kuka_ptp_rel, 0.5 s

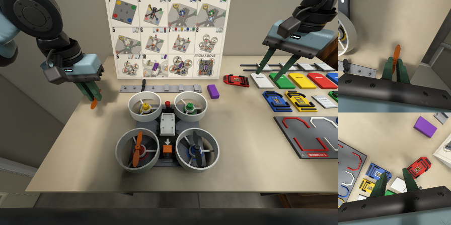R joints 145 49 -93 91 -77 101 -93, 553 -302 99, 0 1 -100, 70 71 1, 40. L joints 144 48 -96 108 104 -93 63, 500 231 51, 1 -1 -100, -7 100 -1, 11. Torso joints 274. Base. Head 0 52. Camera 229 0 318, 62 0 -79, 0 -100 0

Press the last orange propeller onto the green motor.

L: PTP_REL {A1 2.78, A2 -12.56, A3 3.46, A4 -4.62, A5 5.17, A6 -1.94, A7 7.41}
L: GRIP(0.0)
